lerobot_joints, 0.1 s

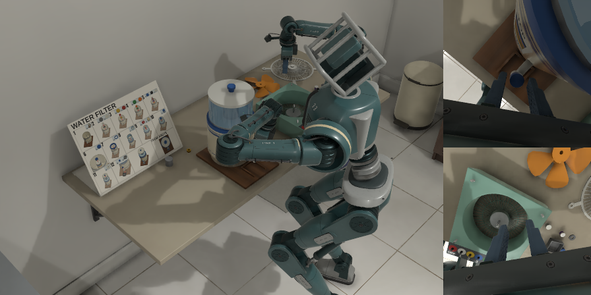R joints 106 87 -89 118 -81 104 -163, 339 -399 925, 0 0 -100, 26 -97 0, 29. L joints 95 28 -94 134 77 -90 112, 324 66 843, 26 1 -97, 9 -100 1, 34. Torso joints 269. Base. Camera -133 1730 2297, 26 -72 -64, -94 -34 0
{"right_j1.pos": 106.1, "right_j2.pos": 87.2, "right_j3.pos": -89.0, "right_j4.pos": 118.4, "right_j5.pos": -81.0, "right_j6.pos": 104.5, "right_j7.pos": -162.6, "right_grip.pos": 27, "left_j1.pos": 94.9, "left_j2.pos": 28.0, "left_j3.pos": -94.4, "left_j4.pos": 133.9, "left_j5.pos": 77.5, "left_j6.pos": -90.3, "left_j7.pos": 111.7, "left_grip.pos": 31, "t1.pos": 269.3, "forward.pos": 0.0, "left.pos": 0.0, "turn_left.pos": 0.0}

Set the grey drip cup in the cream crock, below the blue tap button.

{"right_j1.pos": 106.1, "right_j2.pos": 87.2, "right_j3.pos": -88.9, "right_j4.pos": 118.4, "right_j5.pos": -81.0, "right_j6.pos": 104.5, "right_j7.pos": -162.6, "right_grip.pos": 27, "left_j1.pos": 99.2, "left_j2.pos": 26.2, "left_j3.pos": -91.2, "left_j4.pos": 133.6, "left_j5.pos": 85.0, "left_j6.pos": -93.7, "left_j7.pos": 120.0, "left_grip.pos": 31, "t1.pos": 268.8, "forward.pos": 0.0, "left.pos": 0.2, "turn_left.pos": 0.0}
